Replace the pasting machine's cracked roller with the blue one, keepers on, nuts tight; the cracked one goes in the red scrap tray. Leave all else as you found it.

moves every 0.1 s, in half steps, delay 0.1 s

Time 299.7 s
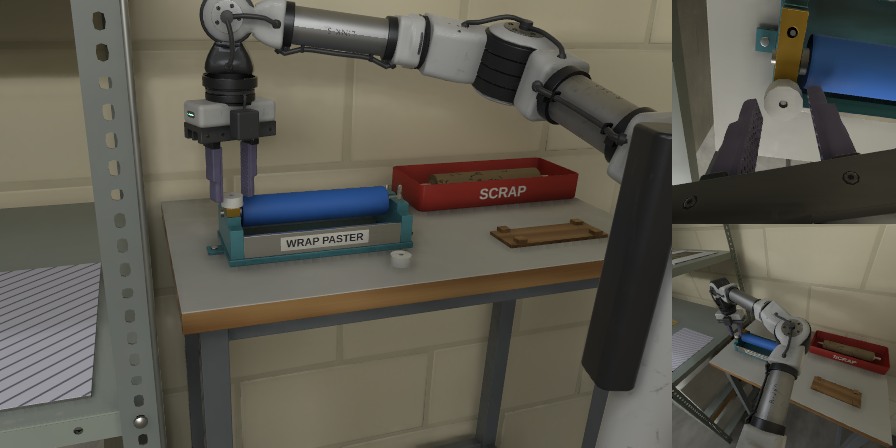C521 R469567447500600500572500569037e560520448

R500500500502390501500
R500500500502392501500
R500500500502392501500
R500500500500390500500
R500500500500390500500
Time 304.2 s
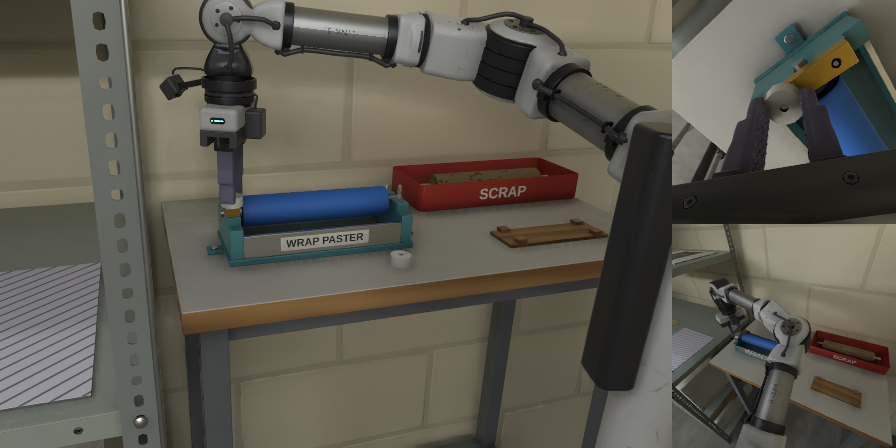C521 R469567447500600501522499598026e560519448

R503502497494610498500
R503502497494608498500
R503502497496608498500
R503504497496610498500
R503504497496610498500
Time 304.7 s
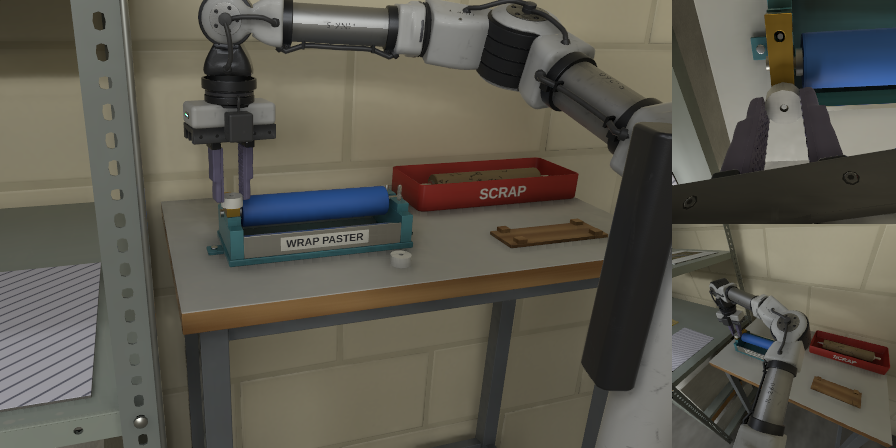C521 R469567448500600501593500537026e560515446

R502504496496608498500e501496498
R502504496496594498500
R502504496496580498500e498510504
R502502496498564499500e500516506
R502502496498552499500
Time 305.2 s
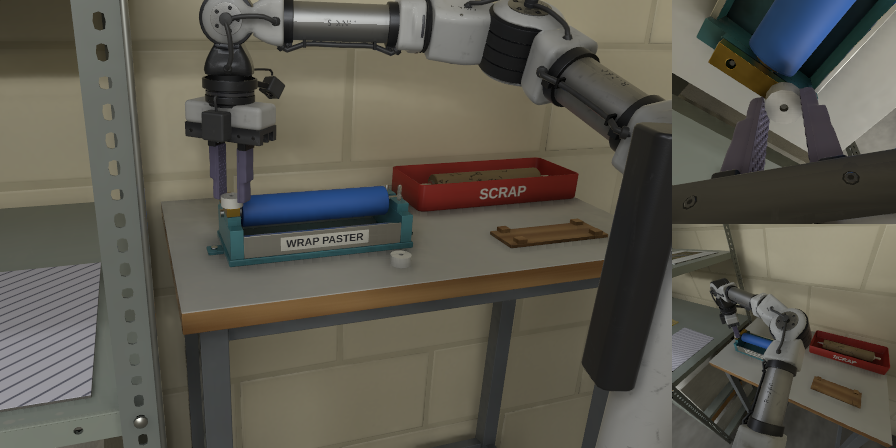C521 R469567447500600500590500457026e560513445

R503502499498532499500
R503502499
hold
hold
R504502500501504498518
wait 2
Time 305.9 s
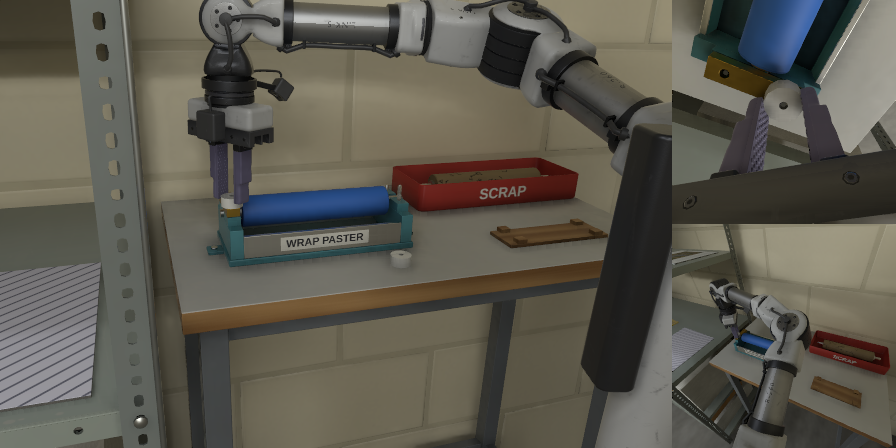C521 R469567447499600501581501442027e560514446

hold
R502502501
hold
hold
hold
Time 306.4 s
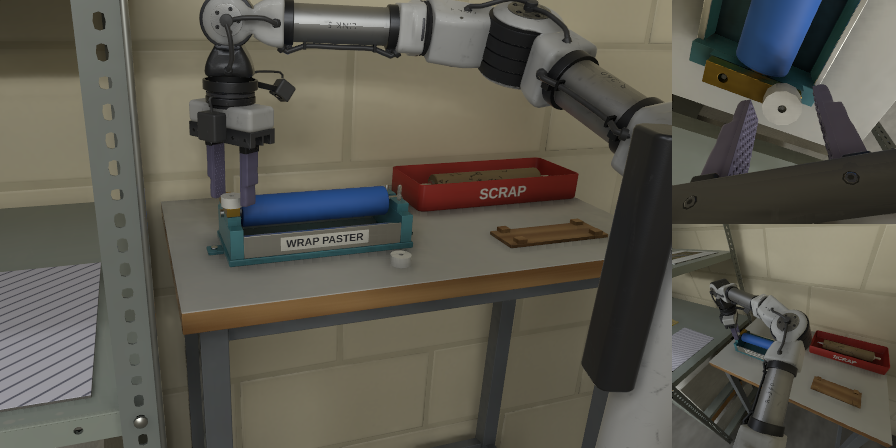C521 R469567447500600500581500441045e560514446

R507480509500488500540
R515462521500470500540
R530460547500438500540
R545476569500410500540
R554490583502396501540
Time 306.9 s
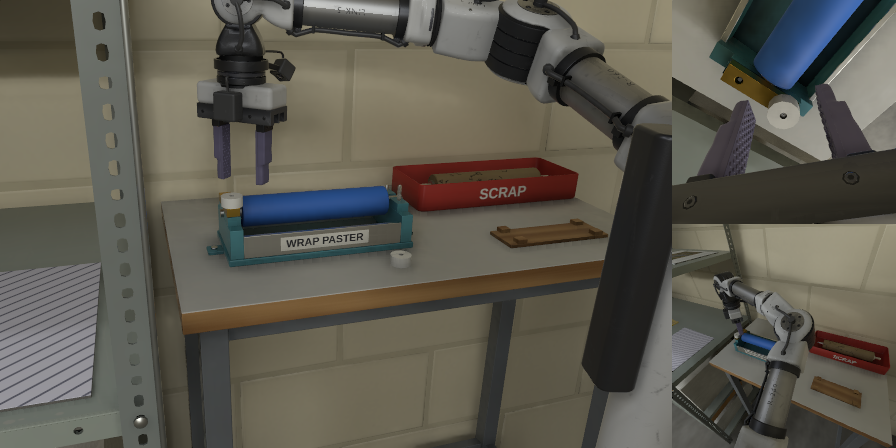C521 R474561454500600500595500468056e563513446

R554496583501392503532
R555498581502390501500
R554500583502390501500
R554500583502390501500
R554502583502390501500
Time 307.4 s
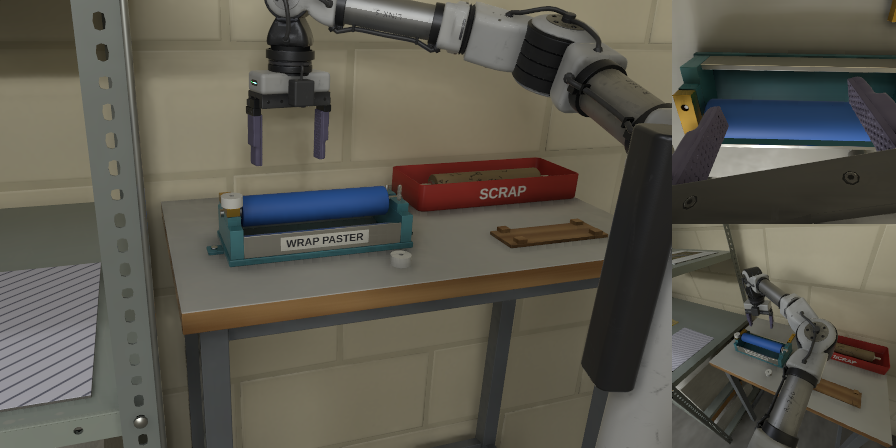C521 R490560477500600499574500568095e576519453

R555500581504390502500
R553502581504390502500
R553514581504394502500
R547528574503402499500
R534542553503430499500
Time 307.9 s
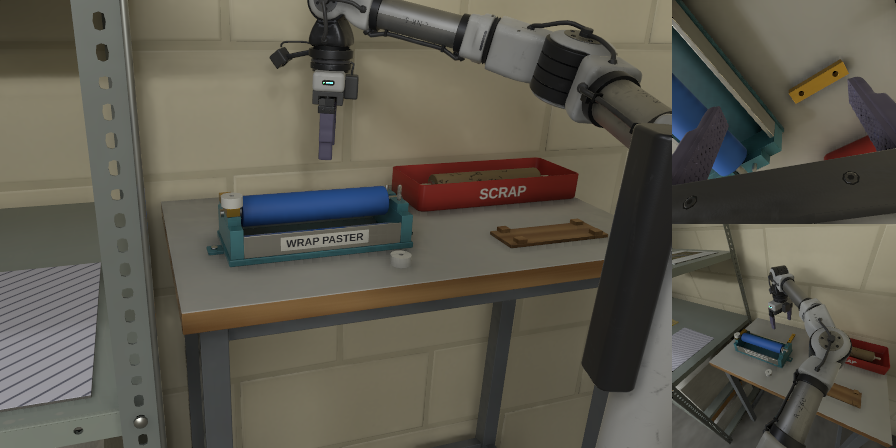C521 R504563498500600500489500599095e583524455

R518548529500460500500
R506534511500484500500
hold
R501500498
hold
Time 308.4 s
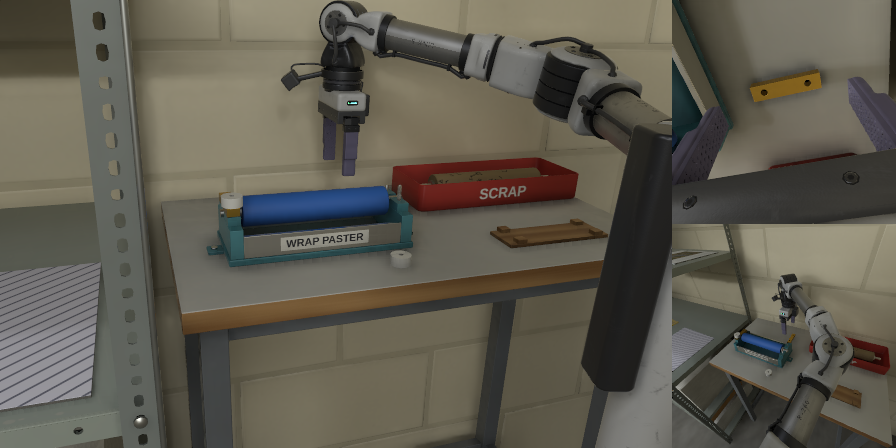C521 R506570501500600500471500596095e584527456

hold
R510530502
R520558504500498500500
R520574504
R512564503
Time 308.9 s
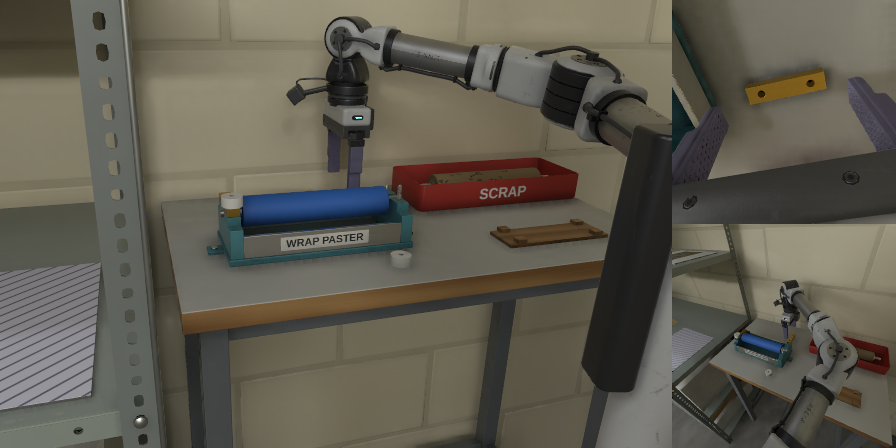C521 R509577502500600500470500595095e587530457

R504550500
R502534501
R500516500
R500504500
hold
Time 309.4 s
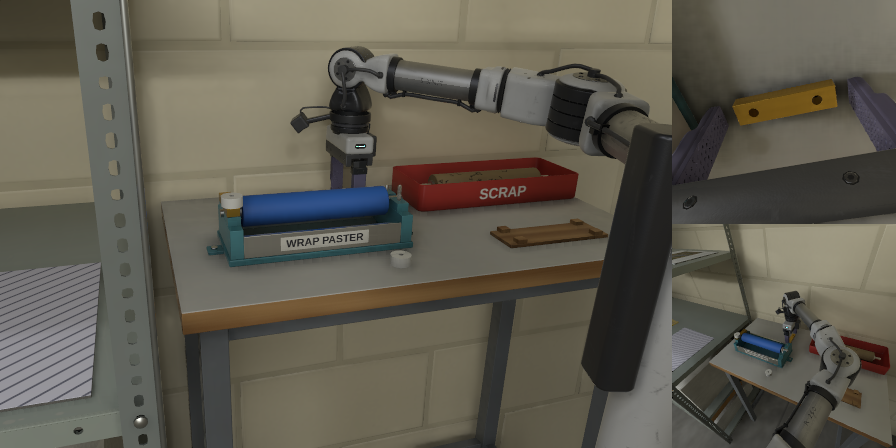C521 R510587502500600500470500595095e590536458

R500500500500500500460
R500500500500500500460
R500500500500500500460
hold
R500500500500500500460
R500500500500500500490
R500500500500500500490
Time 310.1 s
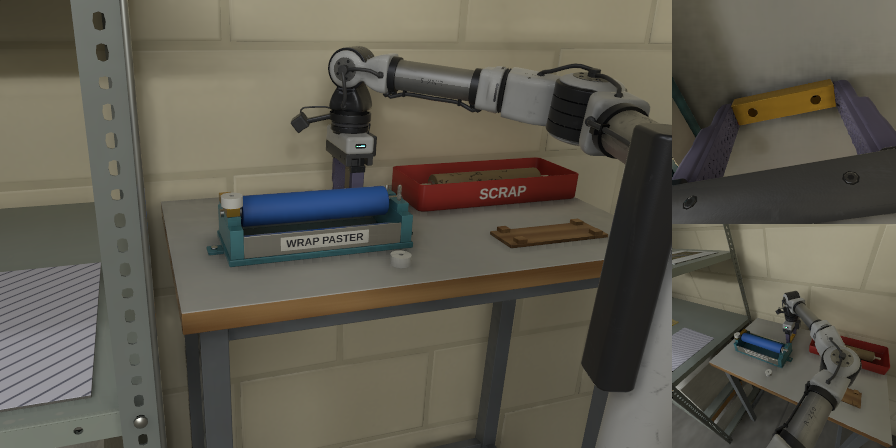C521 R510587502500600500470500595076e590536458

R500500500500500500490
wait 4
R500492500
R500482500
R500462500
R500442500
R500418500
R503402497
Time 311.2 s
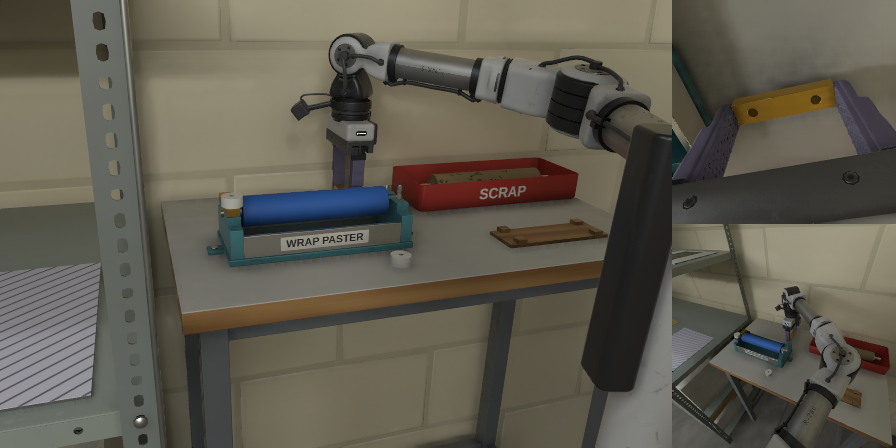C521 R510580502500600500470500595076e589532458

R510398482
R521406465
R536436439
R550468417
R556490406
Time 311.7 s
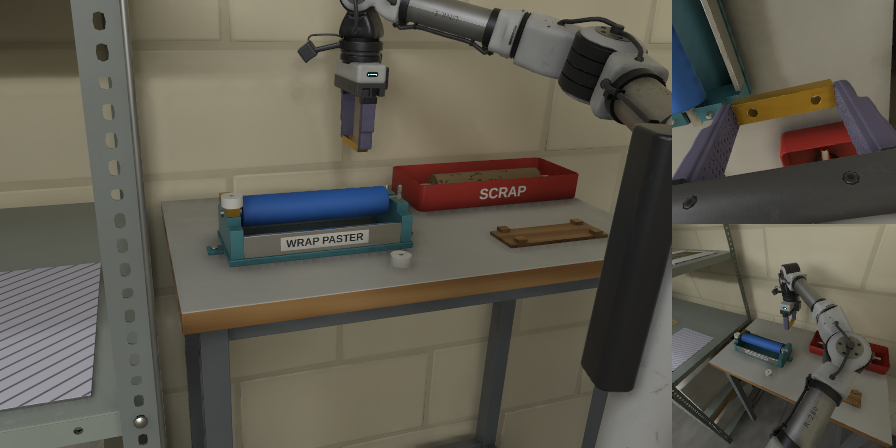C521 R515557493500600500470500595076e598520455

R555496408e580502494
R546500420
R536502439498502499500
R521502465
hold
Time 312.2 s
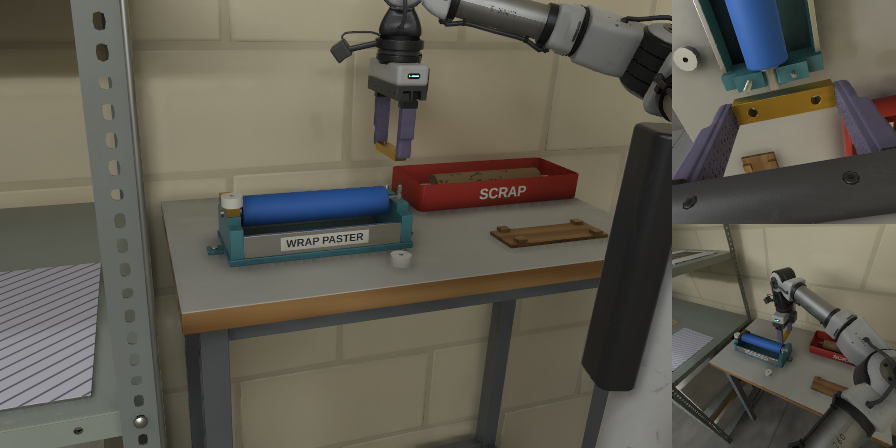C521 R526556474500600500470500596076e613519453

hold
hold
R499514497500498500500
R499530497
R499536497
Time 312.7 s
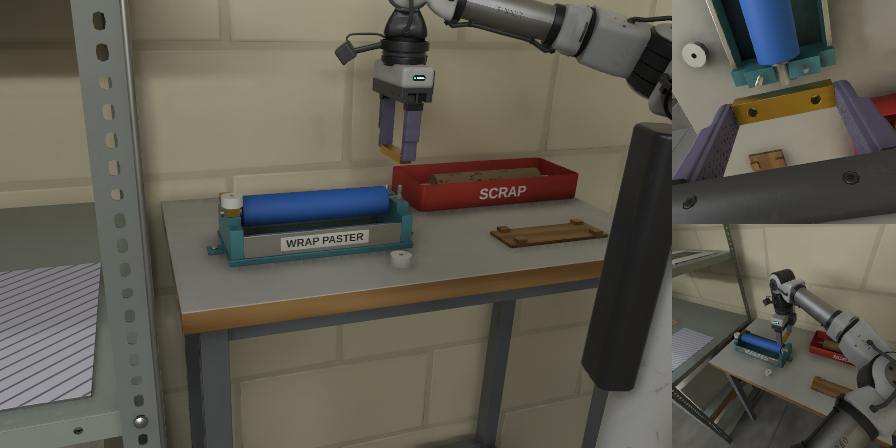C521 R527558472500600500470500595076e614521454

R500532500
R500522500
R500514500
R500508500
R500508500
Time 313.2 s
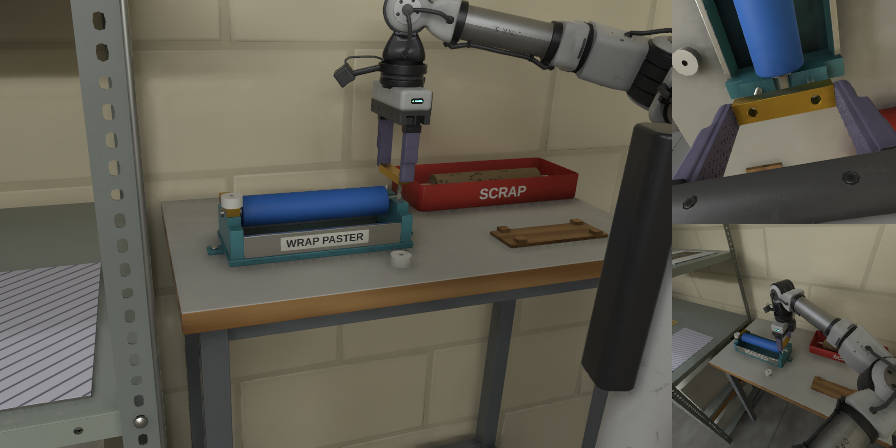C521 R527564472500600500470500595076e615523454

R500510500
R500514500
R502514501
R502512501
R500510500
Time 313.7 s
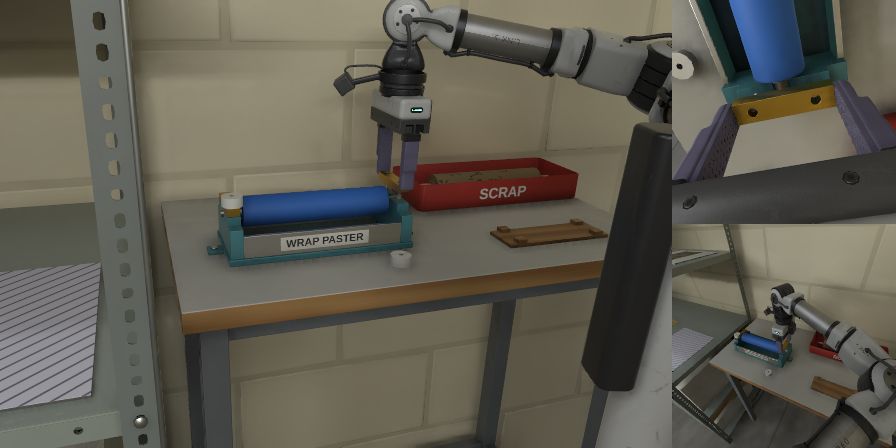C521 R527568473500600500470500595076e615525454

R500512500
R500512500
R500512500
hold
R501502498
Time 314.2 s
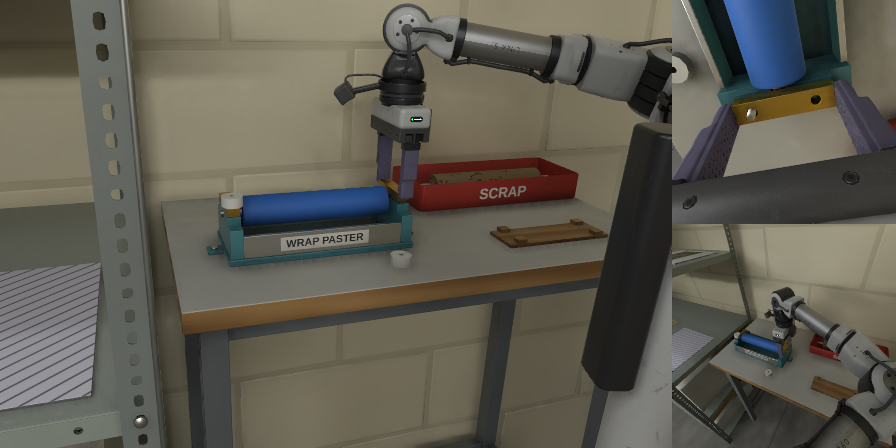C521 R527571473500600500470500595076e616527455

hold
hold
R500500500500500500514
hold
hold
hold
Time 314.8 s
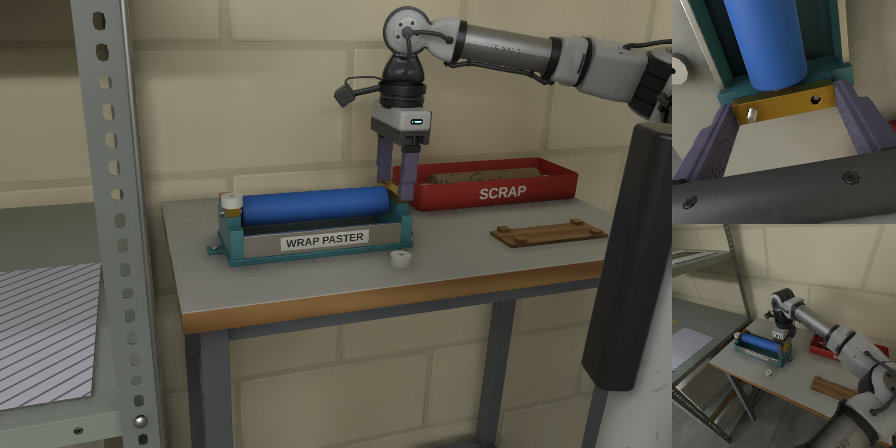C521 R527571472500600500470500595085e616527455

hold
hold
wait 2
R500476496500492500500
R502452486500480500460
R501446455502448501500
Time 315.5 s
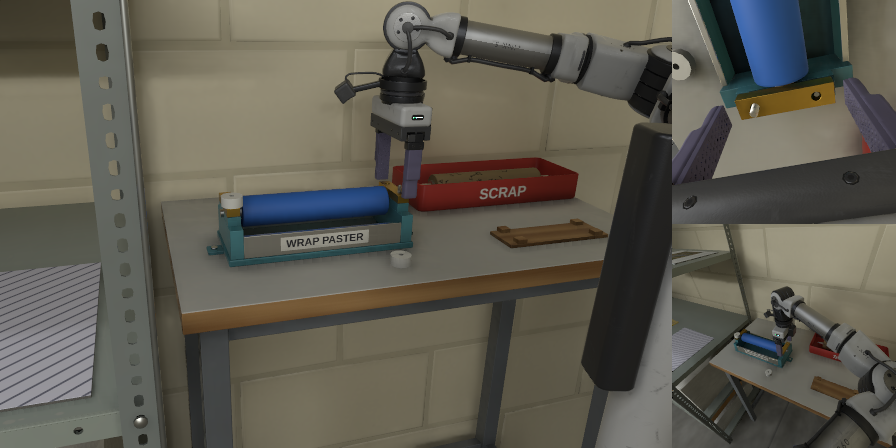C521 R527568472500600500466500594090e616526455

R503458425502414501500e509466489
R503476410500394500500e510476491
R504492406501390498500
R503516408500392500500e504504500
R503532415500400500500e504506502
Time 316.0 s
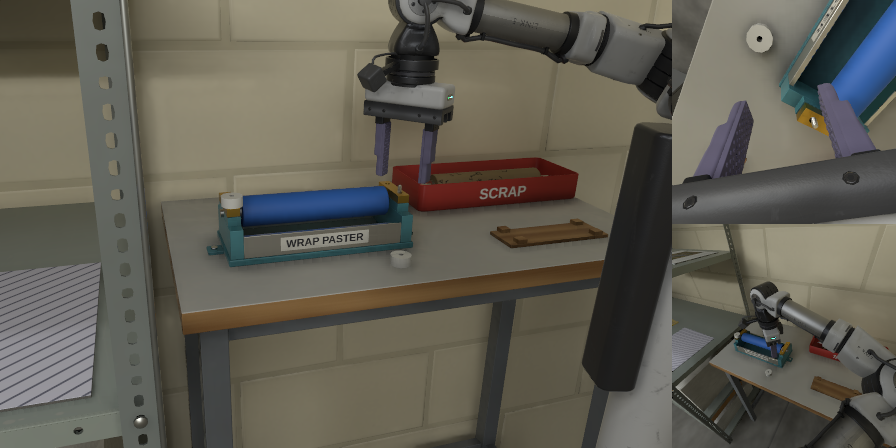C521 R528561452500600501408500540049e617521453

R504546439500428500500e500518504
R501550466498460499500
R501536487498486499500
hold
R500502500500500500500
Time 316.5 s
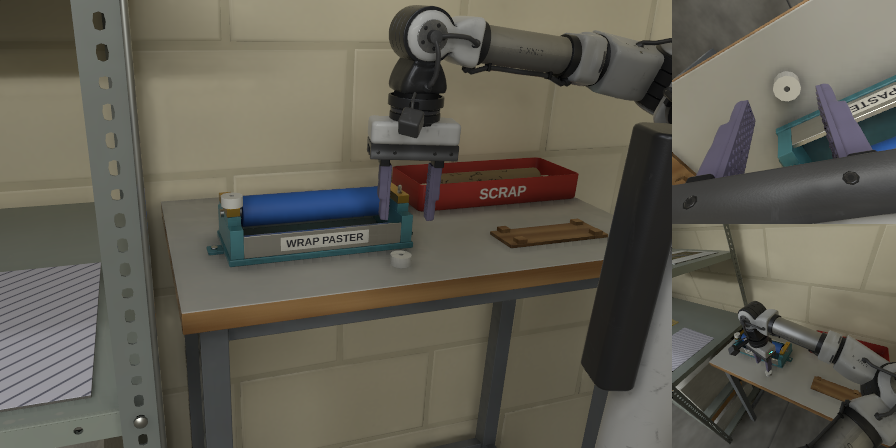C521 R528571441500600500400500496050e617525454

hold
hold
R500526511
R500554522500498500500
R500566522
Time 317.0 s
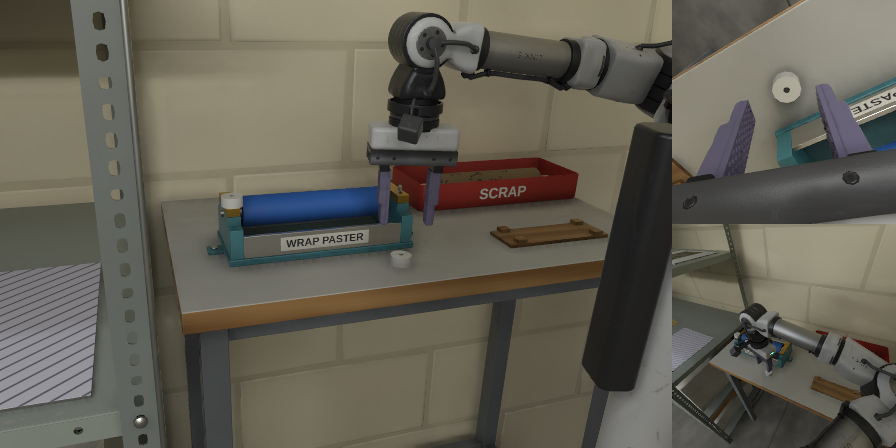C521 R528576443500600500400500495050e618528454

R499560513
R498546504
R499532502
R500516500
hold
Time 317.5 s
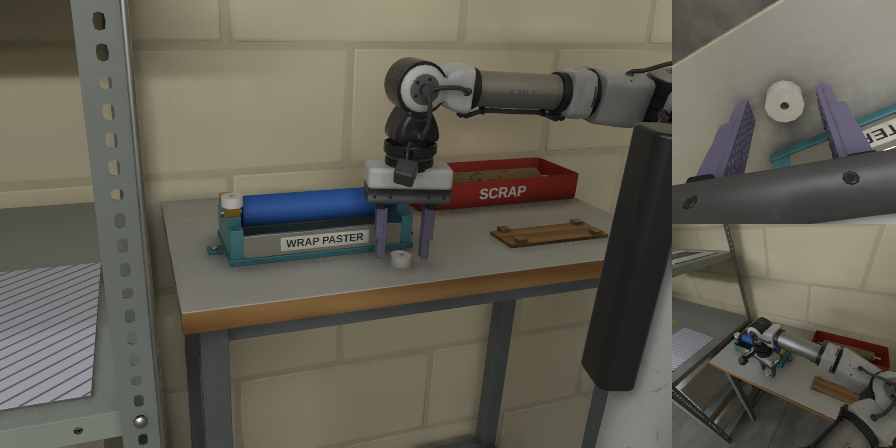C521 R528587445501600500400501495050e618533455

hold
R500500500499500502460
R500500500499500502460
R500500500500500500460
hold
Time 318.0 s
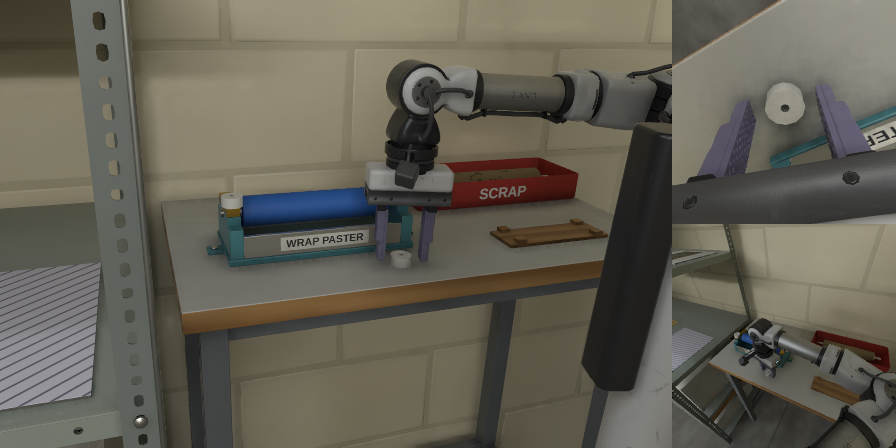C521 R528587445500600500400500495041e619534455

R500500500500500500466
hold
hold
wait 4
R500492500
R500480500
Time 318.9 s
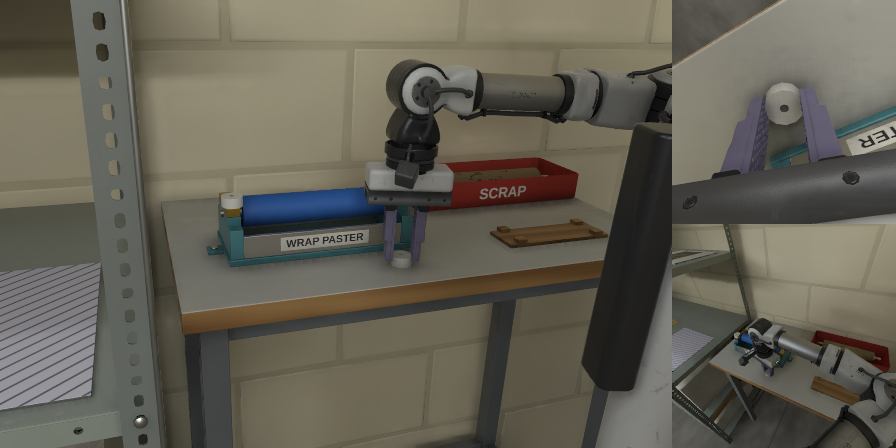C521 R528587445500600500400500495026e619534455

R499462502
R500442500
R500416500
R500398504501496498500
R501394520501480498500
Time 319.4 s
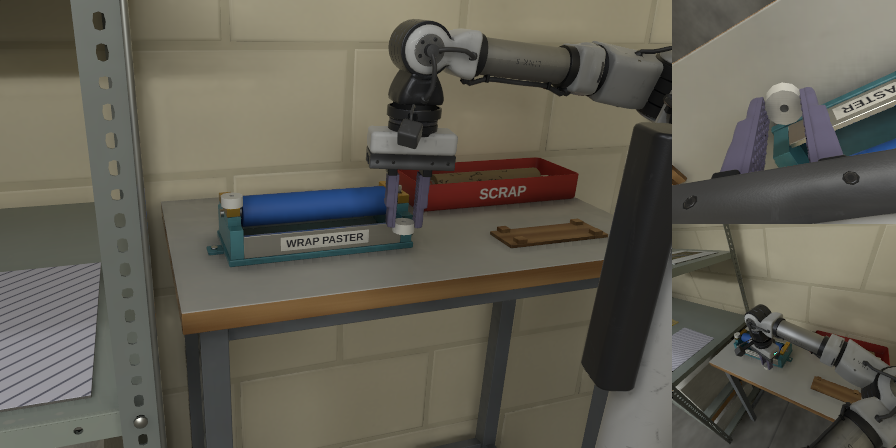C521 R528572445499600500400499495026e618528454

R502404538501458498500e497446486
R503434566502426501500e497472492
R501464587502402501500e492504503
R501490587502404501500e492504503
R502498572503420499500e496498500
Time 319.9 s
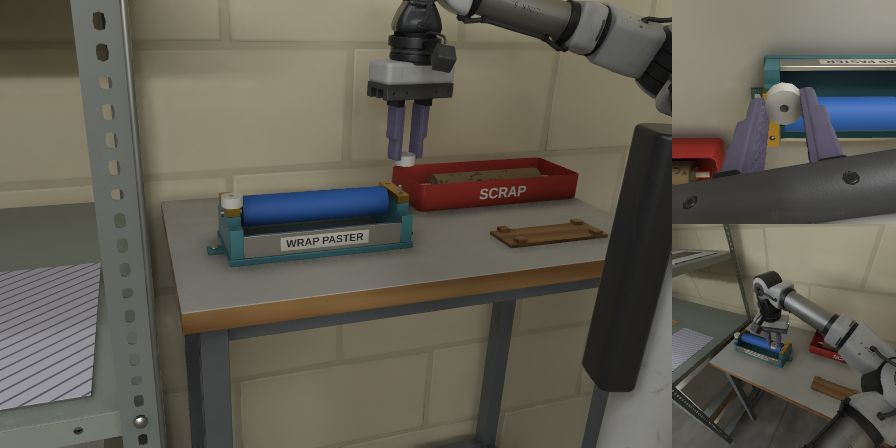C521 R528554461500600499424499435026e616520453

R503500540503452499500e497500501
hold
R499502502
hold
R500502500500496500500
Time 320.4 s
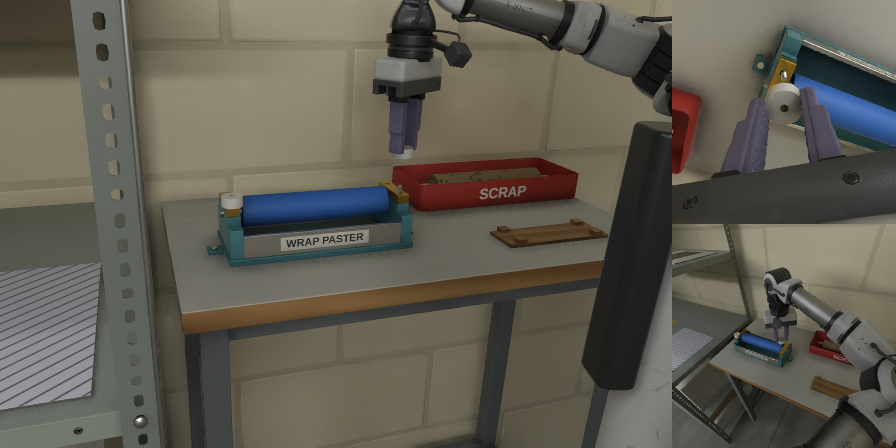C521 R529554467501600500439500421026e616520453

R500518500500480500500
R500534500502466501500
R500542500499474502500
R500538500
R501528498500498500500
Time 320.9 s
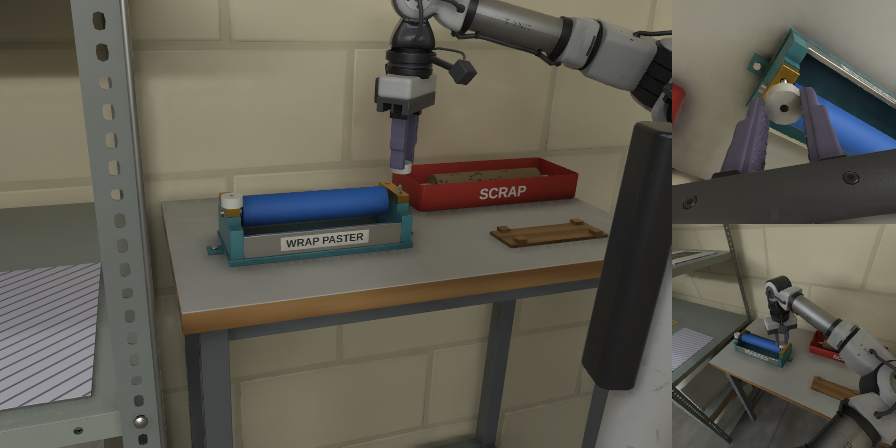C521 R529560467500600500453500411026e616524454

R502518501502504501500
R502512501500526500500
R500510500498552499500
R498506499498566499500
R500504500500568500500
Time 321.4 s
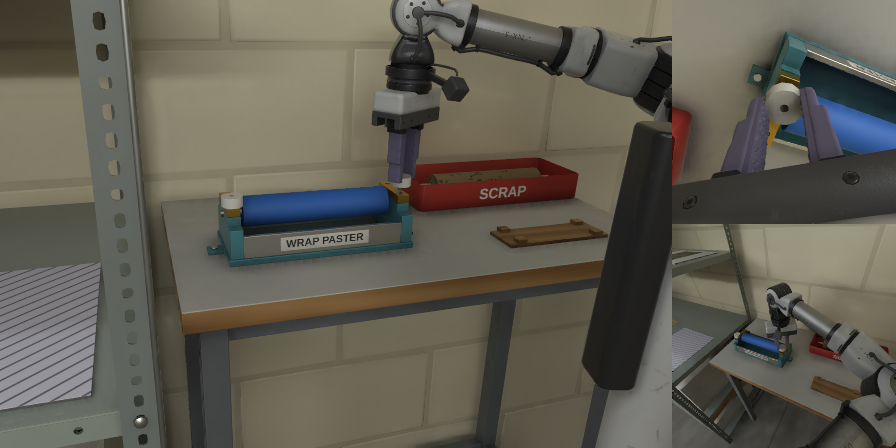C521 R529565467500600500429500429026e617525454

R500504500500568500500
R501506498498562499500
R500504500498540499500
R500502500
hold
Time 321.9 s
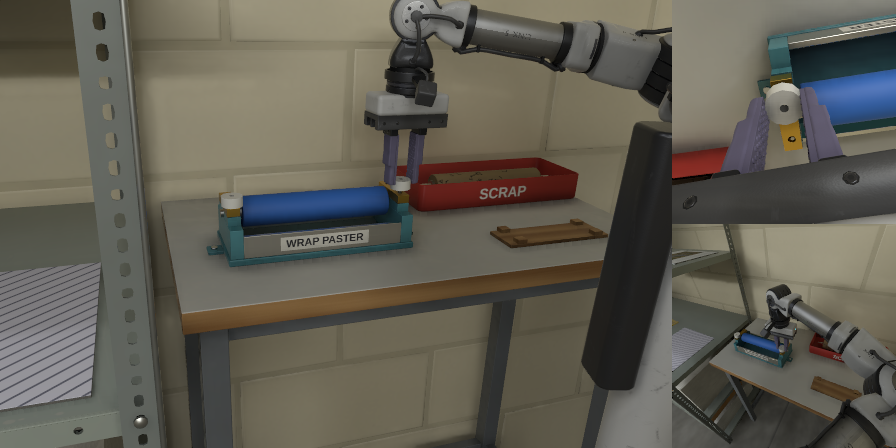C521 R529566467500600500406500465026e618522453

R500500500500500500500
hold
R500502500
R500506500
R500508500
R500508500500508500500
R503504499500544500500
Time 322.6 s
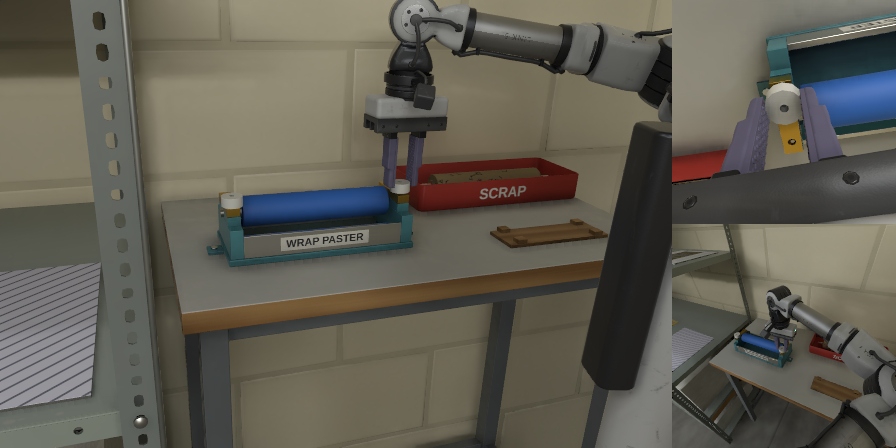C521 R529567467500600500406500465026e618523453

R503504499498582499500
R503504499498604499500
R503504499498608499500
R503504499498610499500
R503504499496610498500
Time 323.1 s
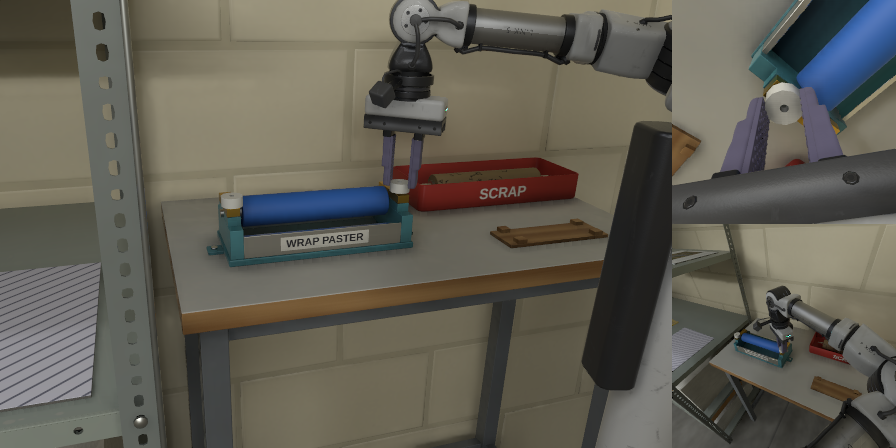C521 R529567467500600501413499549026e618516451

R503504499496610500500e502494496
R503504499496610500500e503500499
R503504499496610498500e501496498
R503504497496610498500e499504502
R503504497496610498500
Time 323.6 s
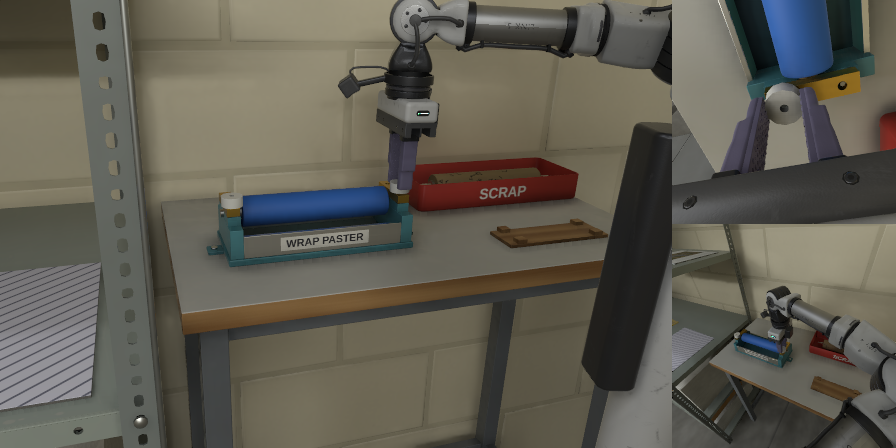C521 R528567467499600501491499600026e619514450

R503504497496610498500e499504502
R503504497496610498500e501508503
R503504497494610500500
R503504497494610500500e499504502
R503504497496610500500e501506503
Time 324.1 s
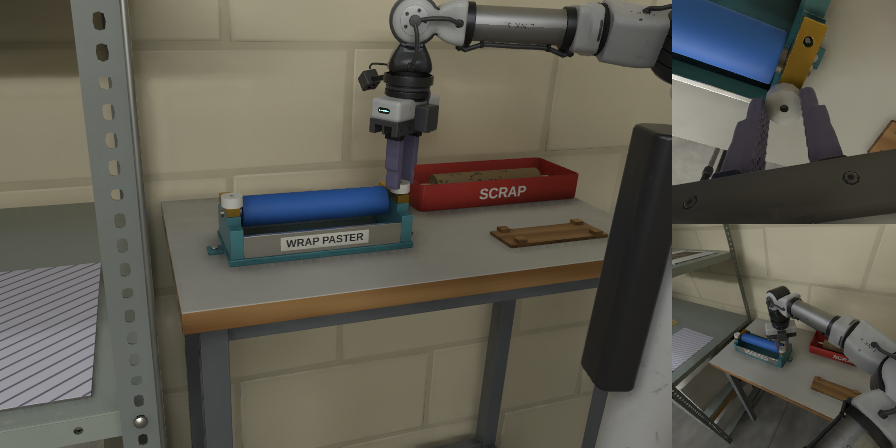C521 R529567467500600501577500563026e618513450

R503502497496610500500e503510503
R503502497496610500500e501508503
R502502496496610500500
R502502496496610500500e501508503
R502502496496610500500
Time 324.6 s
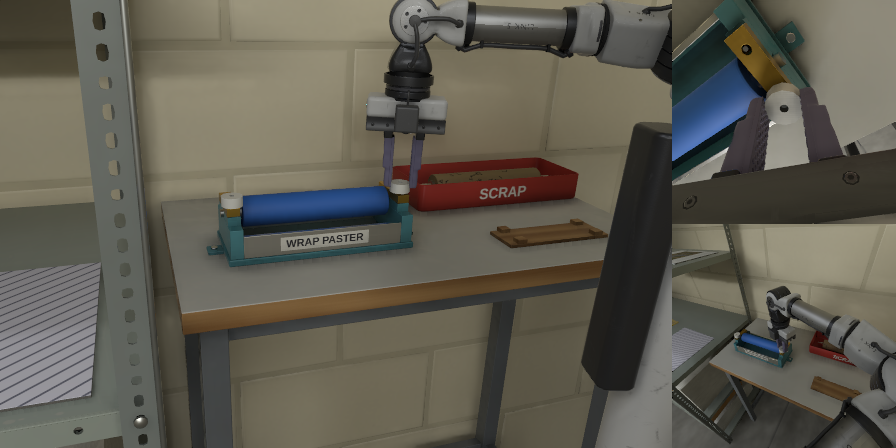C521 R529567467500600501596500472026e619514450

R502502496496610500500e503500499
R502502496496610500500e501506503
R502502496496602500511e499504502
R502502496498566499500
R502502496498528499500
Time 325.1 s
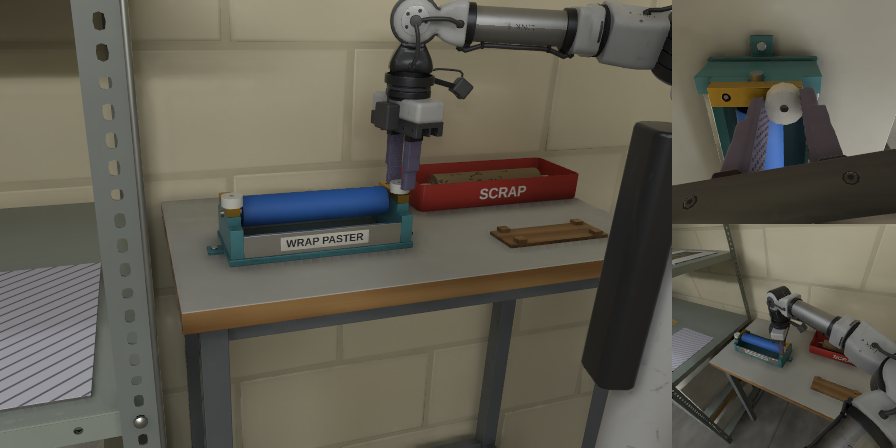C521 R529567467500600501542501409026e619513450

hold
hold
hold
R500500500500492500500
R500498500500456500500
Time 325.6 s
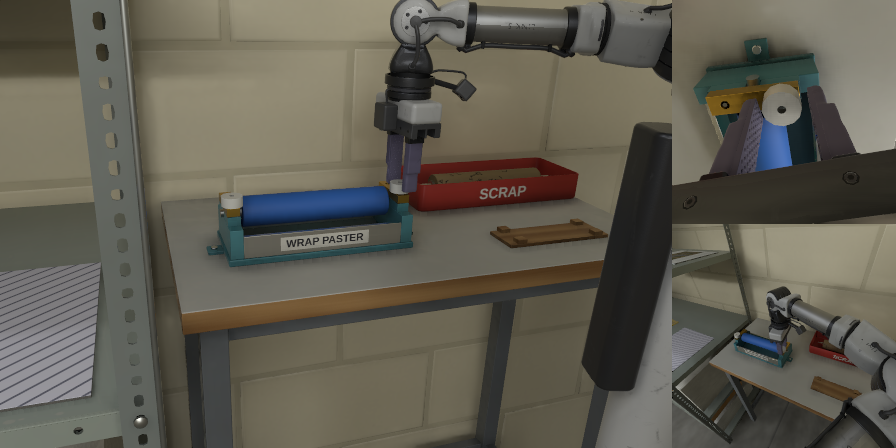C521 R529567466500600500539500408037e619513450

R500498500502416501500
R499498502502394501500
R500498500502390501500e497534512
R500498500502390501500
R500498500502392501500
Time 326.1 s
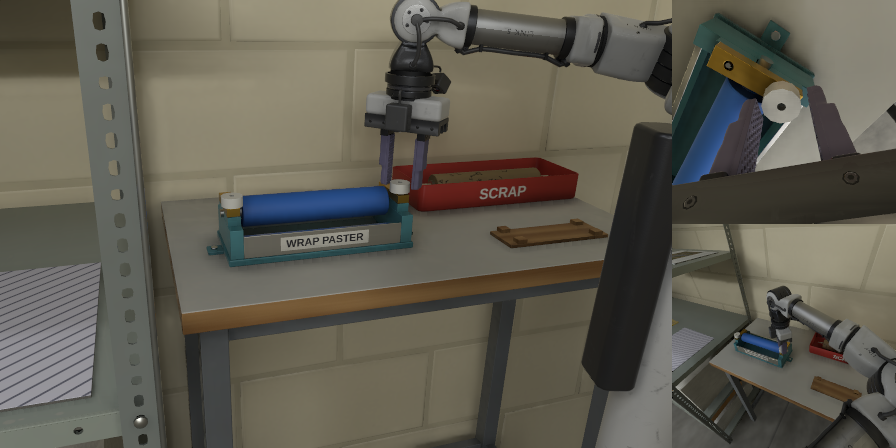C521 R529567466500600500593500463037e619519452

R500498500503392499500
R499500502502390501500
R500500500502390501500e498512504
R500500500502390501500e500500500
R500500500503390499500
